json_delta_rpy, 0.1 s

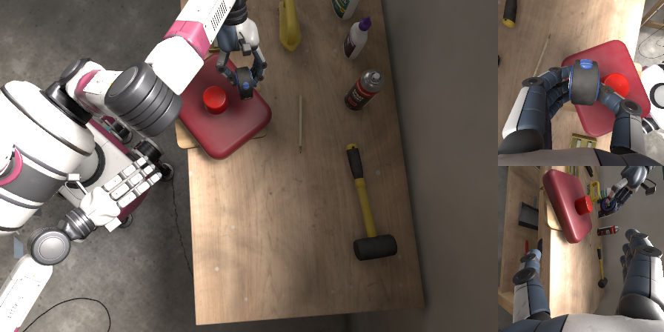R 395 162 176, 6 91 -41, 31 37 88, 126, tips 0 -75 145, 23 74 147, 0 74 147, -23 74 147. L 417 508 172, 47 -33 -82, -58 -81 -1, 27, tips 0 26 145, 23 -18 147, 0 -19 147, -23 -19 147. Camera 654 243 1009, -10 12 -99, 76 65 0

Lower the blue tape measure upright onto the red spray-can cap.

{"left": {"position": {"x": -10.4, "y": -14.5, "z": -0.4}, "rotation": {"roll": 0.0, "pitch": 0.0, "yaw": -0.9}, "grip": 0.10}}
